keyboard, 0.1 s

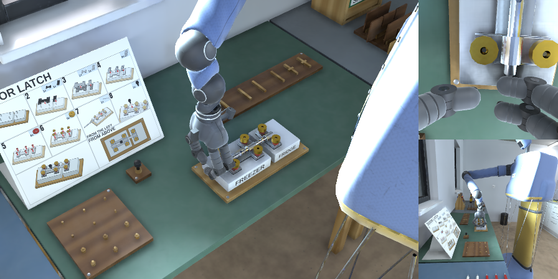R 4 1057 961, 0 100 0, 63 0 -78, 15, tips 0 -20 159, 15 18 160, -15 18 160. Base. Camera 1111, 1 71 71, 100 -1 0

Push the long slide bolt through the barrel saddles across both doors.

> d1 w1
